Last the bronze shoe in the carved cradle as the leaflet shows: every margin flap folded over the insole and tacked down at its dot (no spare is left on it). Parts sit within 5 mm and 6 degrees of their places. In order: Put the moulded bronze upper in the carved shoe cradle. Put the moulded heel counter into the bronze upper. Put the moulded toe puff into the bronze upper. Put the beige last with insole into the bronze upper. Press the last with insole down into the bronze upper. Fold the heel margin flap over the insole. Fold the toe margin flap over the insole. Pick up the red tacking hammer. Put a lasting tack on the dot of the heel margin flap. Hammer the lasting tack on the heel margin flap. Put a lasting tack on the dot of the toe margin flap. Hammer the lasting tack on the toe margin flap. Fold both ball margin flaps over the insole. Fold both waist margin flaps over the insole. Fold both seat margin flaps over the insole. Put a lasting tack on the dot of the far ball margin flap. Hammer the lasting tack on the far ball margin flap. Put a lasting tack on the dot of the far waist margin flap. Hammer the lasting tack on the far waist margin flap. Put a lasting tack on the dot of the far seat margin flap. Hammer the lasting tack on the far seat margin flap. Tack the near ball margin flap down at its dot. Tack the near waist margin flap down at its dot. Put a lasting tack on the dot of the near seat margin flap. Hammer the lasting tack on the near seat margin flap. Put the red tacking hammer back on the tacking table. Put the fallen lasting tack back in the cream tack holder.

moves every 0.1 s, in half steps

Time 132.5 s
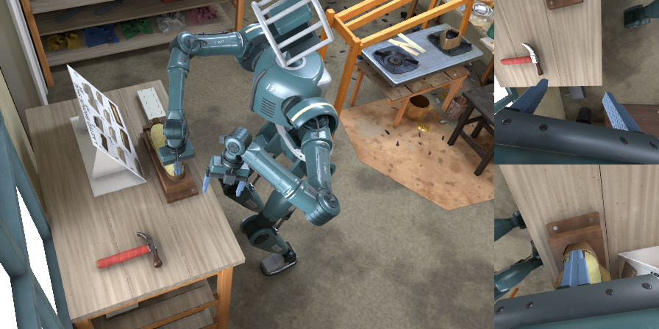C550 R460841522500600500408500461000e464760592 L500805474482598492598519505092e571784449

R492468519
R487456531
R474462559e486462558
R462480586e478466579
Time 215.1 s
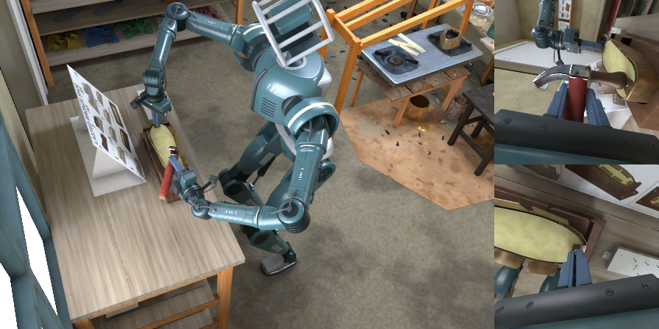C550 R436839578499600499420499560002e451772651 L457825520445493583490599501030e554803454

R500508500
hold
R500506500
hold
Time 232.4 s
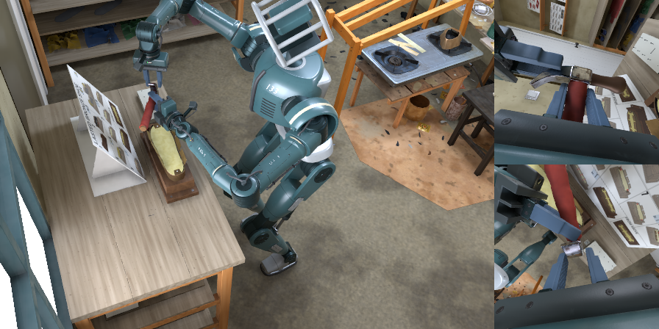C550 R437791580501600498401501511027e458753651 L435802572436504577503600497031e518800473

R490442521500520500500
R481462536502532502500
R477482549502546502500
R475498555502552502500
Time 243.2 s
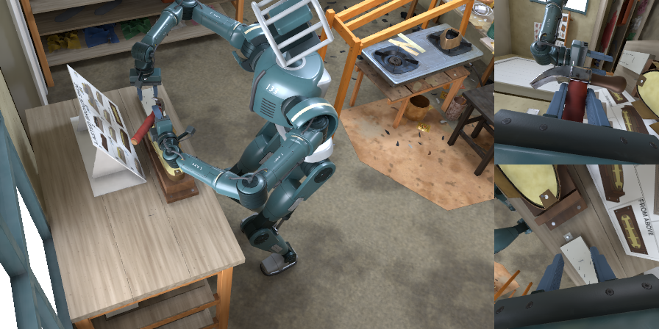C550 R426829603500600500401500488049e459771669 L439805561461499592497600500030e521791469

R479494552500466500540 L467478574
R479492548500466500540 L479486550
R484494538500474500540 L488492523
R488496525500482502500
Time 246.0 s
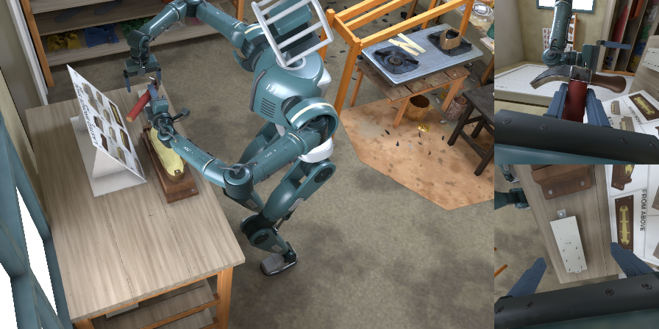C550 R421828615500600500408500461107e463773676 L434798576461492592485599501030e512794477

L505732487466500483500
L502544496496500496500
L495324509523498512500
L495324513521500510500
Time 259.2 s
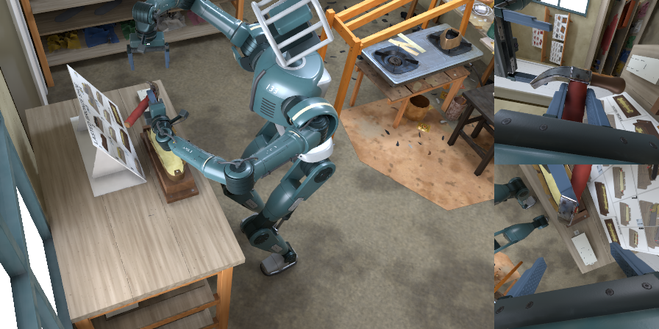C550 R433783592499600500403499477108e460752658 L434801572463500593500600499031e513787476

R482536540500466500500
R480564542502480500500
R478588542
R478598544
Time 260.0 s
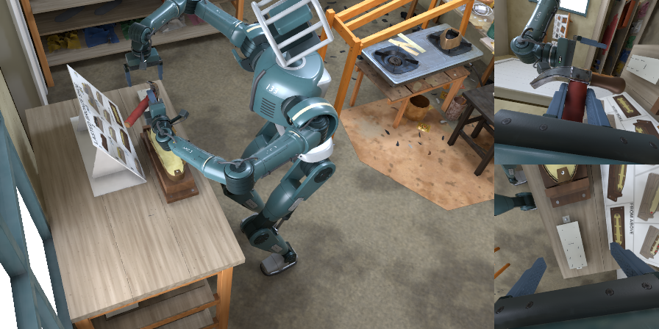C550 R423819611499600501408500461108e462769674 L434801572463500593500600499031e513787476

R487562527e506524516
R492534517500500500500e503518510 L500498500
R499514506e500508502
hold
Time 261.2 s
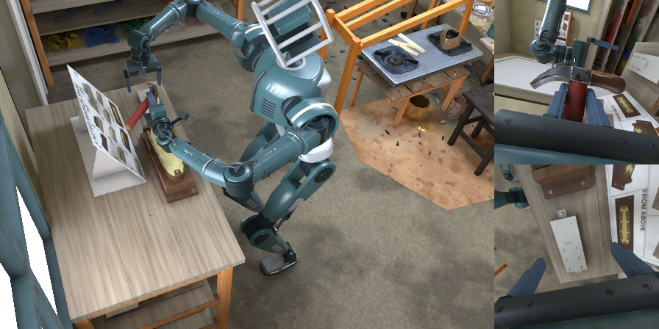C550 R421828615500600500408500461108e463773676 L433809573460501592500600499031e512793477

L499664492477500488500
L503402506515500507500
L505316508519500510500
L506358503507502505500
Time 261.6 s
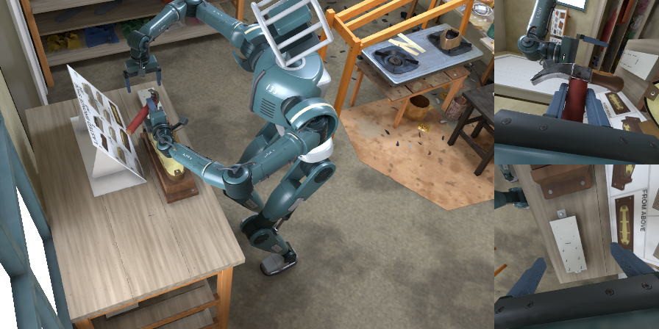C550 R421828615500600500408500461108e463773676 L433806573460499592500600501031e512792477

L506458495494502499500
hold
L500496498
hold
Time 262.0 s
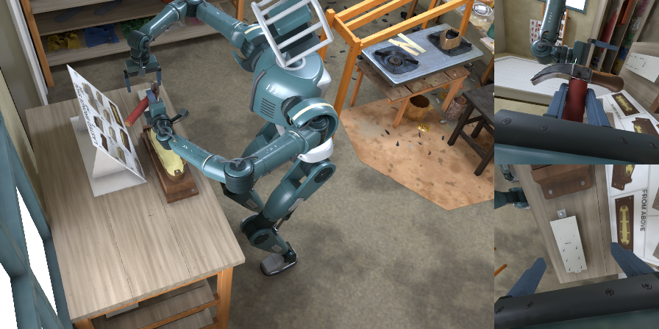C550 R421828615500600500408500461108e463773676 L433801573461502592500600498030e512786476

hold
R508502481 L508500481
R518506460 L518500456
R530508433 L531502425
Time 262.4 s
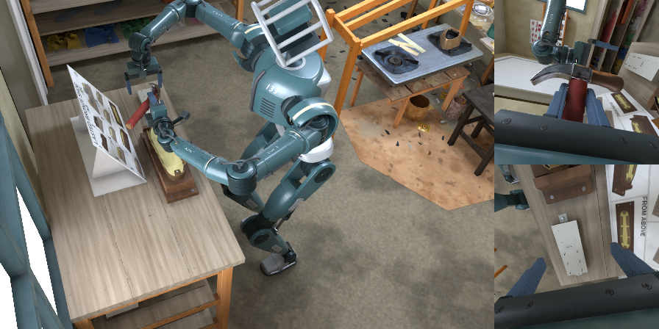C550 R422828611500600500408500461108e462772674 L435801568461502592500600498030e515786473

R538512412 L543502403500500498500
R544512401 L546504393
R544512399e469488429 L547504391
R544514401e470490421 L547504391502500498500
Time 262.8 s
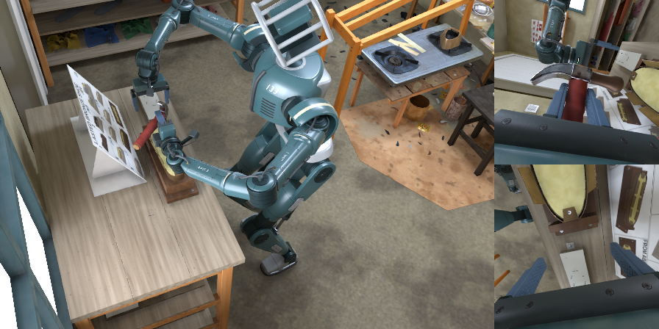C550 R431831590500600500408500460108e455771660 L445802546460503592501600497030e531783461

R543514403e474496418 L548504393
R539516410e480498424 L546504393500502498500
R533520422 L546504393500502498500
R523526447 L545504391
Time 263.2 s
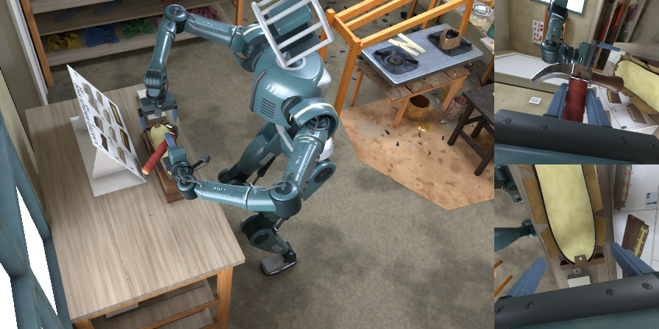C550 R440835570500600500408500461108e450770643 L456803522461503592503600498030e547781453

R511530473 L547504391500500498500
R505524491 L546504393
R502512498 L544504397502500498500
R500504500 L534502418e530498495
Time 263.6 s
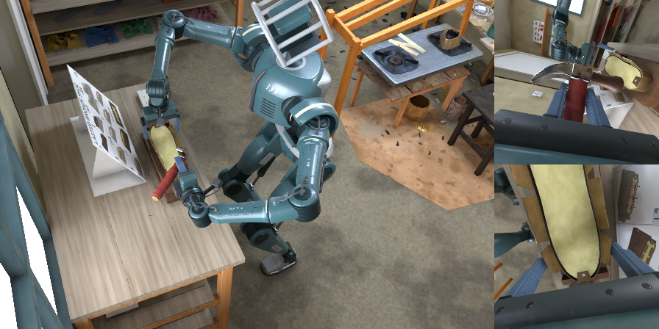C550 R442840566500600500408500461108e449773639 L466804498461504592505600498030e559782450

R500502500500500500460 L523502444e518494498
R500500502500500500460 L511500473500500500500
R500500502500500500460
hold
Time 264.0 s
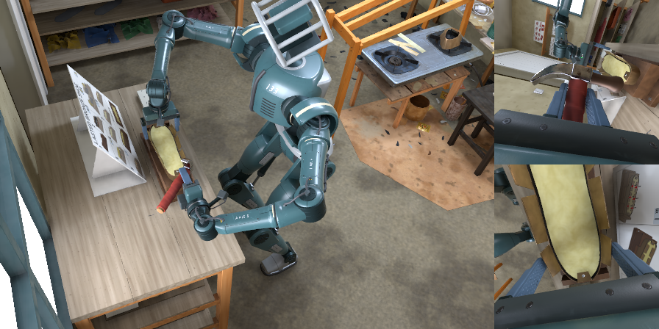C550 R442840566500600500408500461108e449772639 L469805491461504592505600498030e562781450

hold
R500500500500500500460
R500500500500500500490
R500500500500500500490
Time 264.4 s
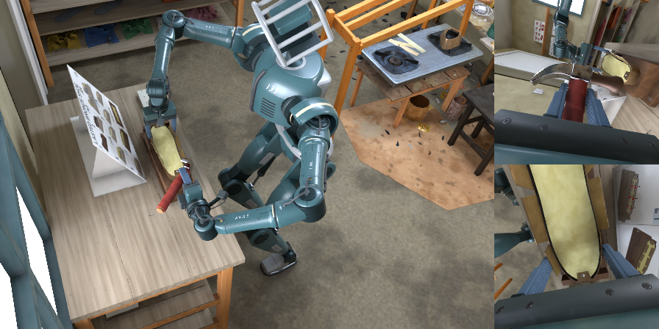C550 R442840566500600500408500461079e449772639 L469805491461504592505600498030e562781450

R500500500500500500490
R500500500500500500473
hold
hold
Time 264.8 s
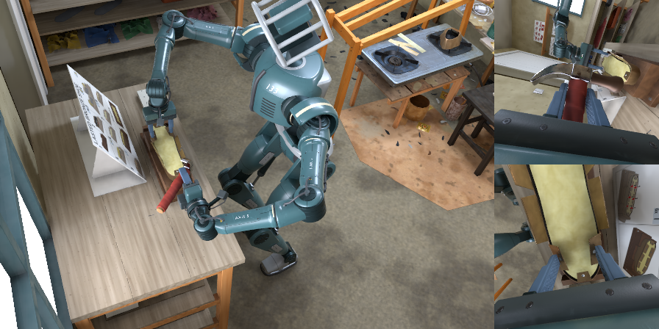C550 R442840566500600500408500461056e449772639 L469805491461504592505600498030e562781450

hold
hold
hold
R500504500
R500508500
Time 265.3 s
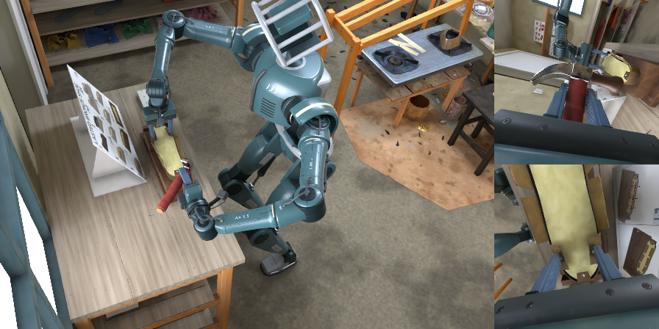C550 R442840566500600500408500461056e449773639 L469805491461504592505600498030e562781450

R500512500
R500514500
hold
R502502500500500500540
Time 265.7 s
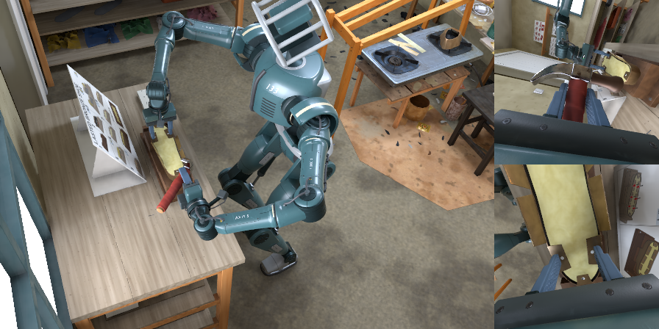C550 R441842566500600500408500461056e449774639 L469804491461504592505600498030e562781450

R502492498500500500540
R503480494500500500540
R508466481500500500539
R515464466
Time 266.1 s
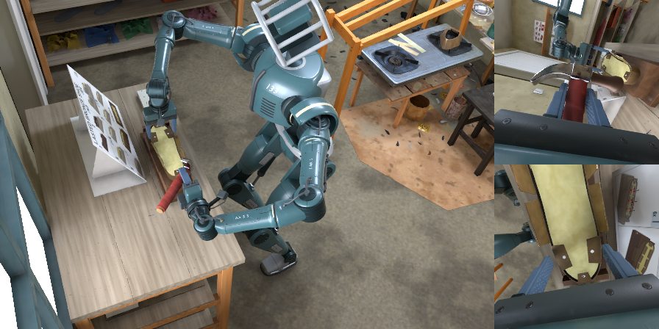C550 R443838564500600500408500461087e449772638 L469805491461504592505600498030e562781450

R523480447
R526496437
R521514452
R511526473
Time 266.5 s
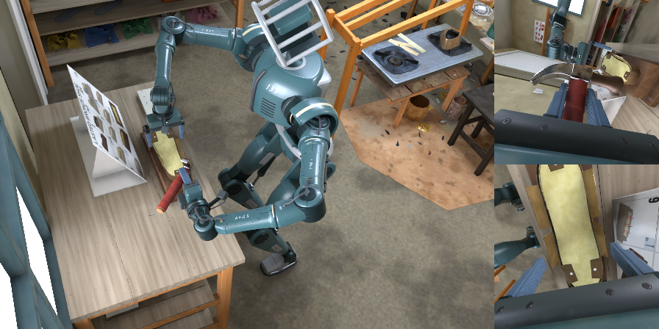C550 R447836552500600500408500461108e449771626 L469805491461504592505600498030e562781450

R505524489
R502514498
hold
R500502502500500500460
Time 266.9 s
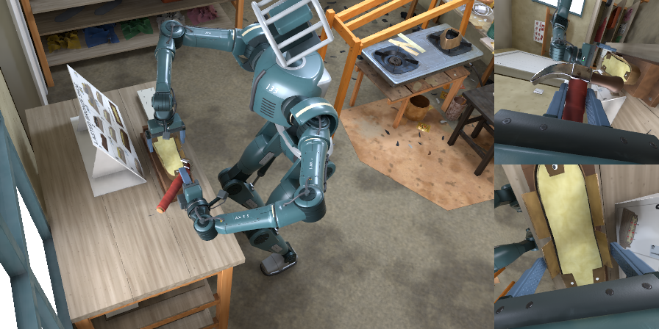C550 R448840551500600500408500461108e449773625 L469805491461504592505600498030e562781450

R500500500500500500460
R500500500500500500460
R500500500500500500460
R500500500500500500465
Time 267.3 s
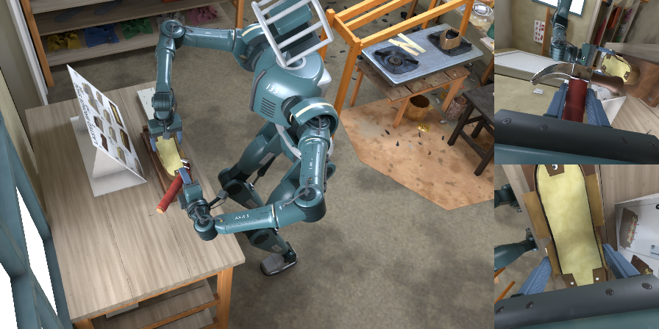C550 R448840551500600500408500461080e449773625 L469805491461504592505600498030e562781450

hold
hold
hold
hold
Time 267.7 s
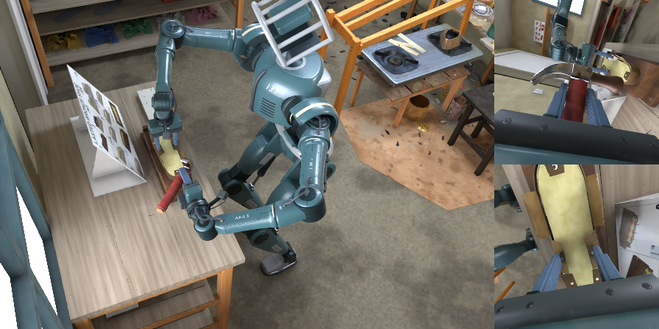C550 R448840551500600500408500461054e449773625 L469805491461504592505600498030e562781450

hold
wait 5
R502500502
R502502502
R500506500
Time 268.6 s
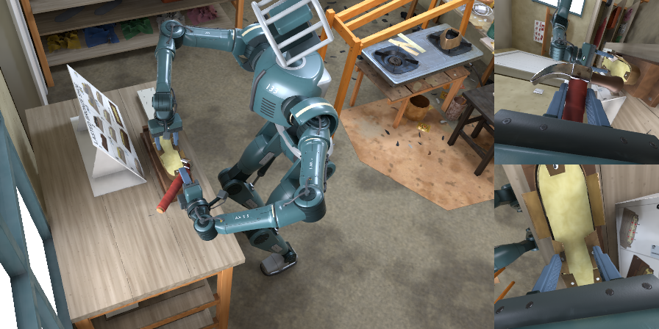C550 R448840551500600500408500461054e449773625 L469805491461504592505600498030e562781450

R500512500
R500514500
R500510500
R500502500500500500540
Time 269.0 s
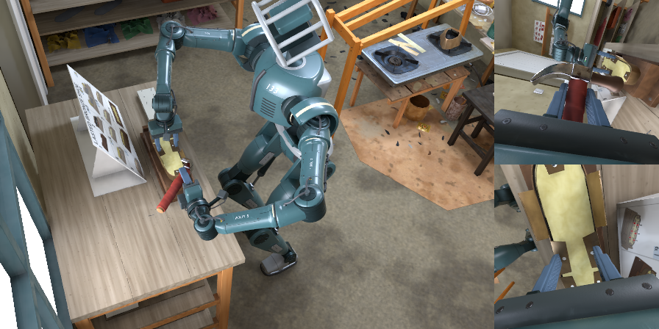C550 R448842551500600500408500461054e449774625 L469804491461504592505600498030e562781450

R502492498500500500540
R503478492500500500540
R510466477498500500540e506476479
R516466462500500500534e509478465
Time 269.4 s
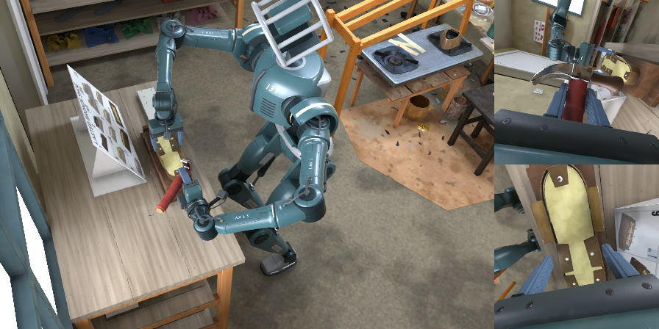C550 R450837547500600500408500461087e450771623 L469805491461504592505600498030e562781450

R523478445e511490447
R528496435
R523516447
R513526469
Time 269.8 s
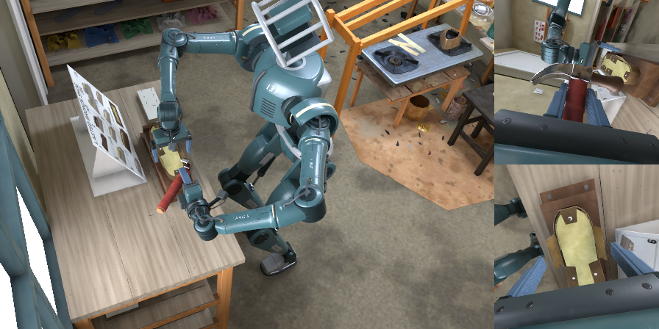C550 R455837536500600501408501461108e452771610 L469805491461504592505600498030e562781450

R505522487
R502514498
hold
R500502502498500500460
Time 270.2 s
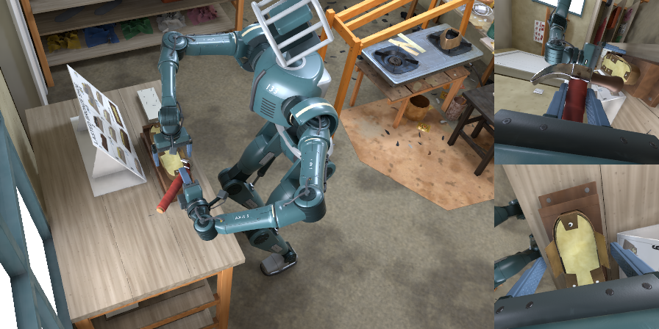C550 R455840535500600500408500461108e452773608 L469805491461504592505600498030e562781450

R500500500498500500460
R500500500500500500460
R500500500500500500460
R500500500500500500460
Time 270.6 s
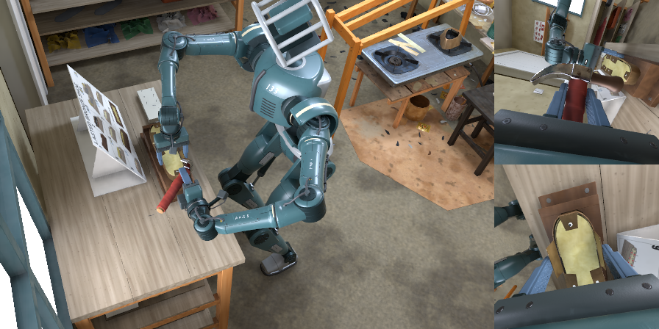C550 R455840535500600500408500461076e452773609 L469805491461504592505600498030e562781450

R500500500500500500465
hold
hold
hold
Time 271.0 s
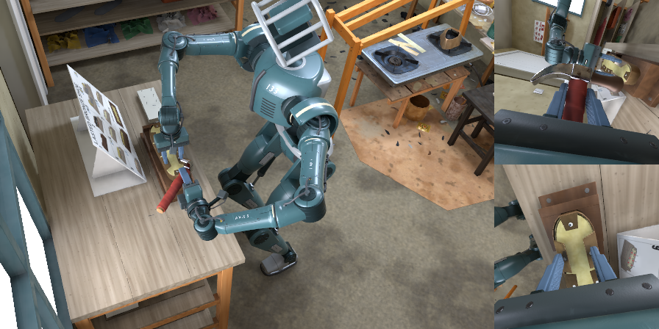C550 R455840535500600500408500461046e452773609 L469805491461504592505600498030e562781450

hold
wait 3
R500504500
R500508502
R500512502
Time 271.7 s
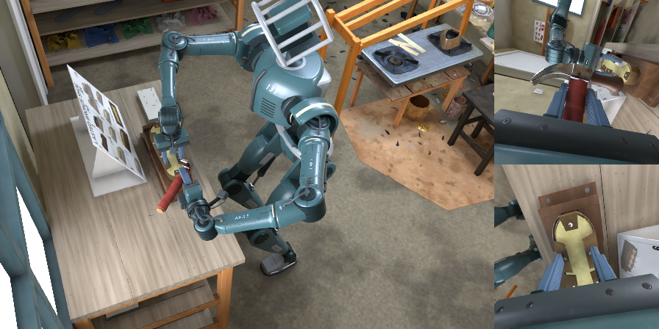C550 R455841535500600500408500461046e452774609 L469805491461504592505600498030e562781450

R500514500
hold
R500502500500500500468
R500490500
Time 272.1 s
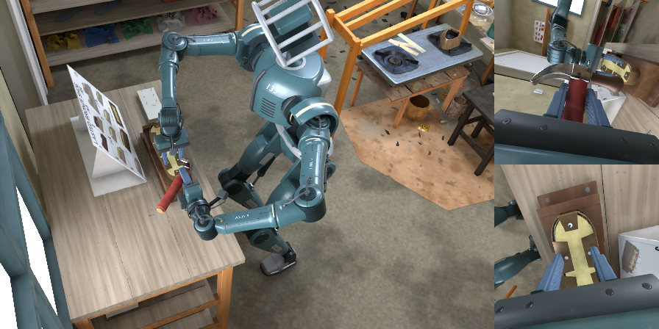C550 R455842535500600500408500461045e452774609 L469805491461504592505600498030e562781450

R498474504500502500475
R492464521500510500500
R482466544500522500500
R471480571500538500500
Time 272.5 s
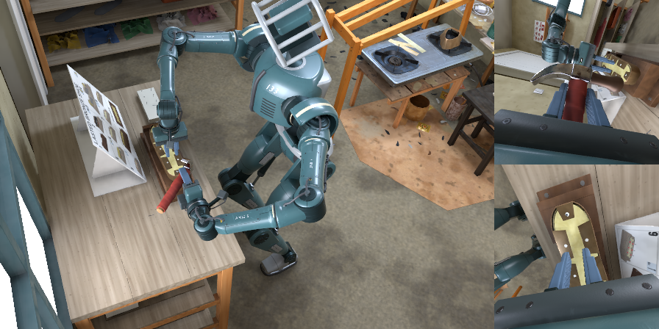C550 R453836540500600500405500469020e451771614 L469805491461504592505600498030e562781450

R463492594500552500500
R458498605500556500500
R458498607502556500500e502486598
R458500607502558500500e508492598
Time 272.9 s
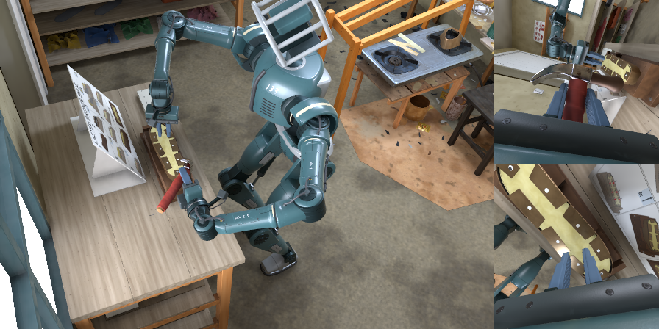C550 R444834562500600500400500510020e450768636 L469805491461504592505600498030e562781450

R458498605502558500500e514498597
R458500607502556500500
R458502607502552500500
R460514604500538500500
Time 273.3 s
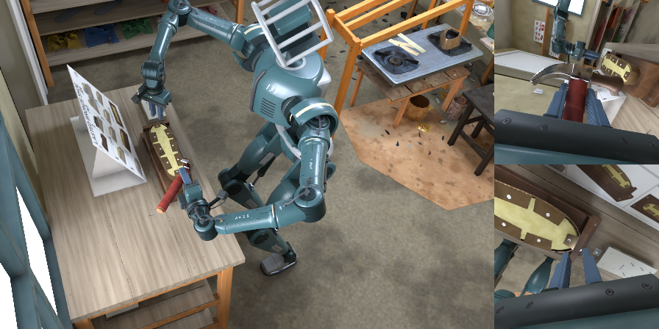C550 R435834585500600500414500551020e454769657 L469805491461504592505600498030e562781450

R460526602500524500500
R460536600
R461542598502502500500e530520557
R461544596e531518553
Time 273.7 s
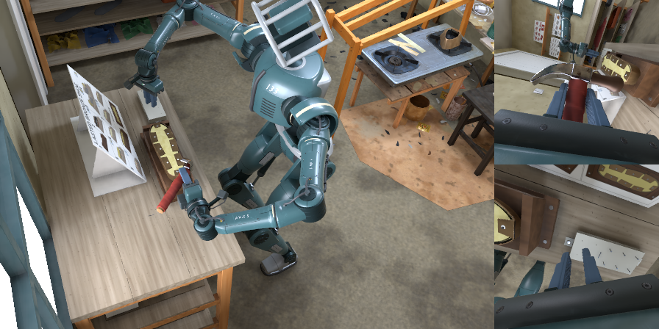C550 R426842608501600500420501560020e461774673 L469805491461504592505600498030e562781450

R463542592500500502500e531518547
R471534575
R481522548
R490510523
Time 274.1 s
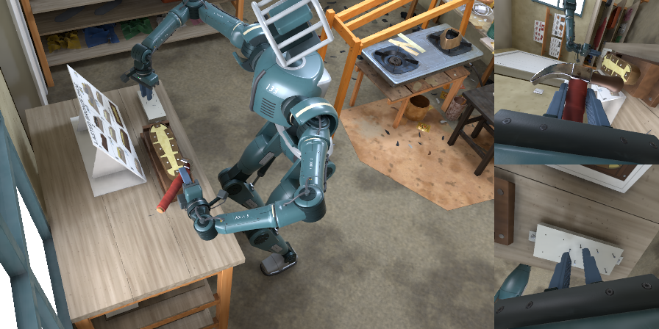C550 R420849624500600500420500560020e466778681 L469805491461504592505600498030e562781450

hold
R500500500
hold
R500500500500500500496
R500508500498500502500
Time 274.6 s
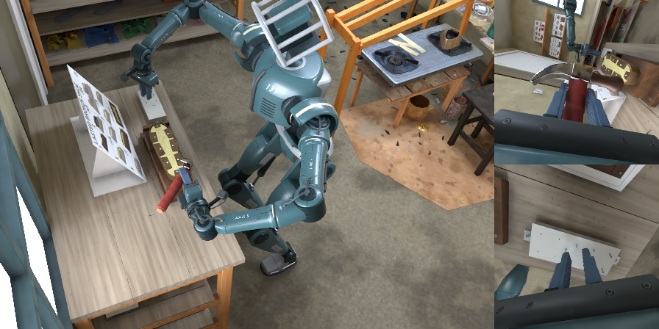C550 R419850625500600500420500560017e466778681 L469805491461504592505600498030e562781450

R500518500498500504500
R500528500499500506500
R500534500497500506500
R500528500
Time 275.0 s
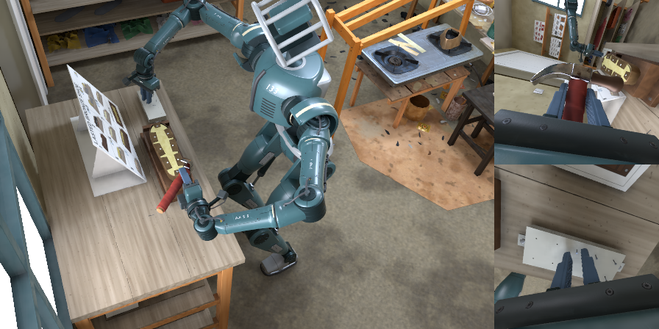C550 R419856625496600498420498560016e467780682 L469805491461504592505600498030e562781450

R500518502500500502500
R498510500
hold
hold
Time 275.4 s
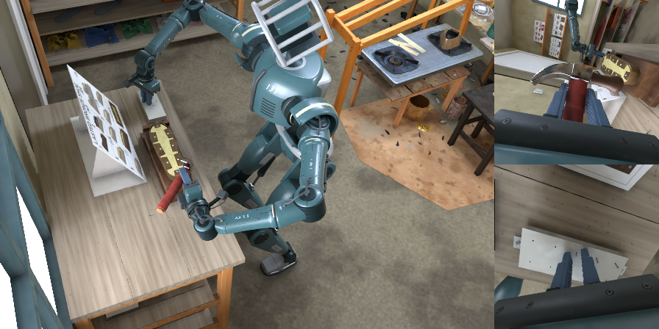C550 R419858625495600498420497560016e467781682 L469805491461504592505600498030e562781450

R500500500500500500484
hold
hold
hold
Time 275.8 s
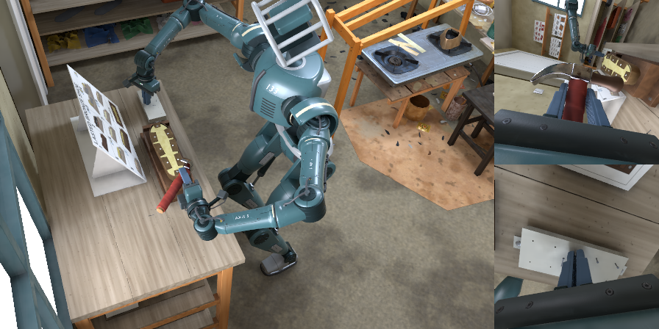C550 R419858625495600498420497560002e467781682 L469805491461504592505600498030e562781450

hold
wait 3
R500496500 L491504515
R500488502 L479512532
R500480502 L463522556
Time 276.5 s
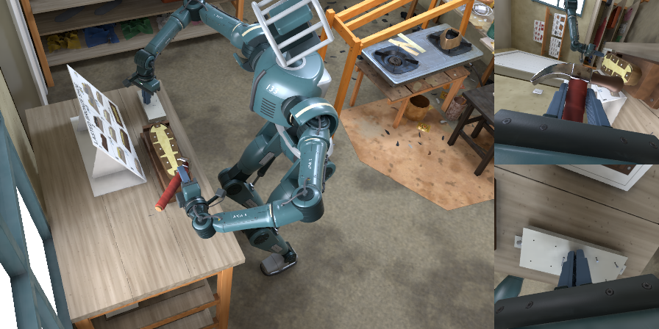C550 R419857625495600498420497560002e467781682 L467806494461504592505600498030e560782450

R500474500 L453528575
R501466492 L448532586
R506458481 L448534586
R515452452500500498500 L451536577
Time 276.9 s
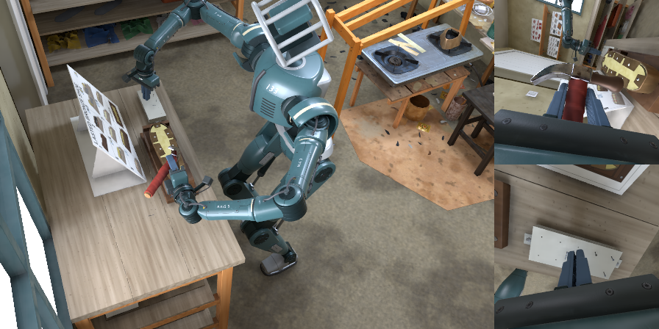C550 R420850623495600498420497560002e467779682 L456813512461504592505600498030e547785453

R523452423502500496500 L458536566
R527452405502500496500e460466438 L472542545
R528452397502500496500e461464433 L486544521
R530456397502500496500e462470425 L495536507498498500500
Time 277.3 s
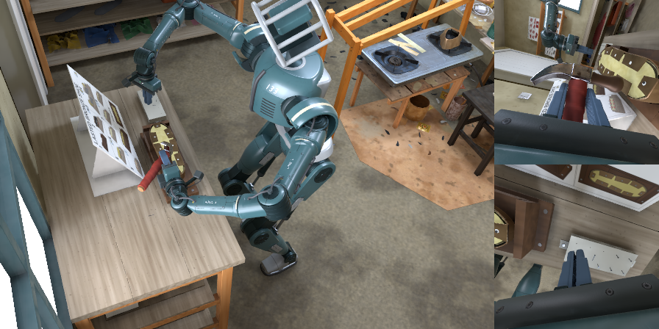C550 R425839604498600499420499560002e459772670 L449823522461504592505600498030e538791457

R530462395502500496500 L500528500
R530476393 L502520500498500498500
R529490391 L502516500
R528500395 L502516500496500498500
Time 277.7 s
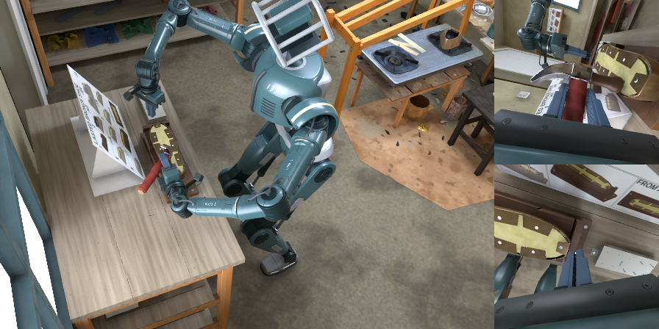C550 R432833580500600500420499560002e452768651 L449825522460504592505600498030e538792457

R525502405
R517504432
R510506461
R504504483
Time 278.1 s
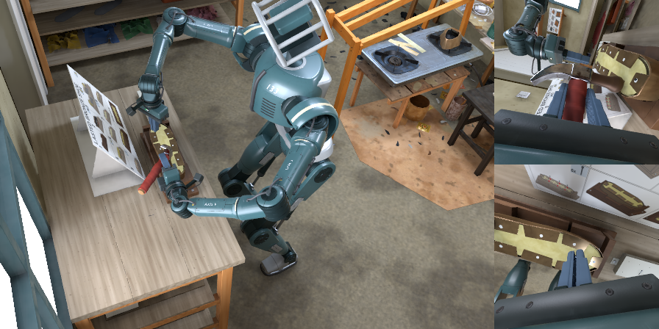C550 R436834564500600500420500560002e450769637 L449825522460504592505600498030e538793457

hold
hold
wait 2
R496500500
hold
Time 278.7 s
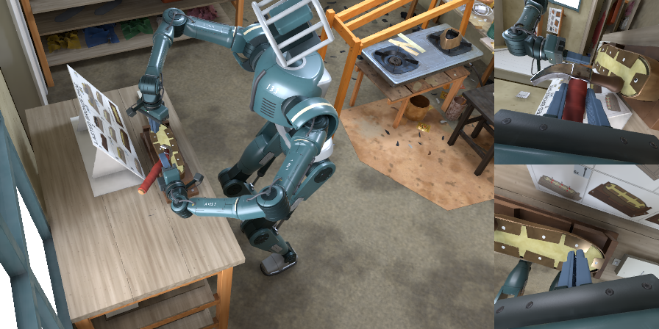C550 R436834564500600500420500560002e450769637 L449825522460504592505600498030e538793457

hold
hold
R500506500
R498512500500500498500
R498518498
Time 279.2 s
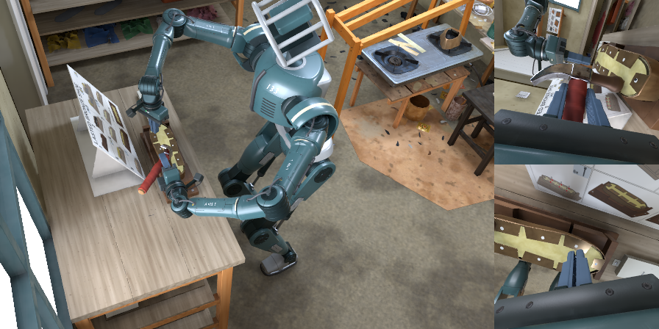C550 R436835564500600500420500560002e450769637 L449825522460504592505600498030e538793457

R498520498502500498500
R500518498e499502492
R500514498e500500496
R498510500e500502500
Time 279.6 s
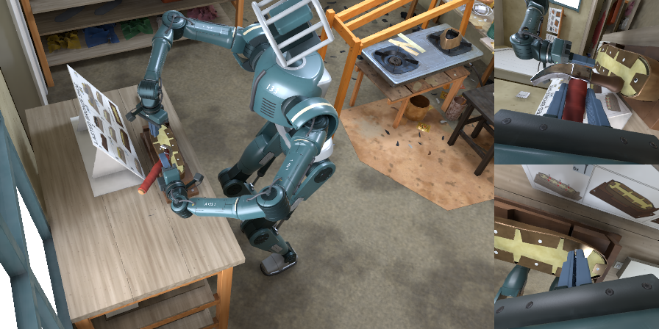C550 R436839563501600501420501560002e449770635 L449825522460504592505600498030e538792457

R498508502
R500508502
R500508500
hold
hold
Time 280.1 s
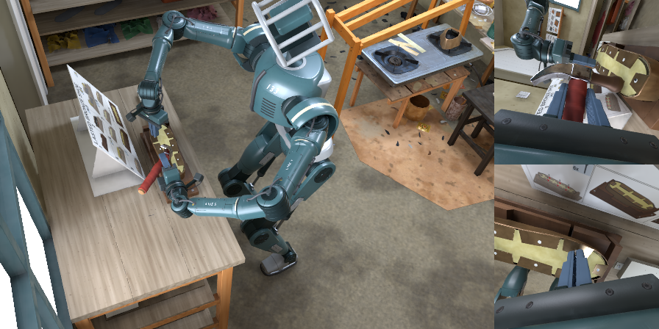C550 R436839564501600500420500560002e449771635 L449825522460504592505600497030e538793457

hold
R500510502
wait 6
R500510502
hold
hold
R500510502500500498518
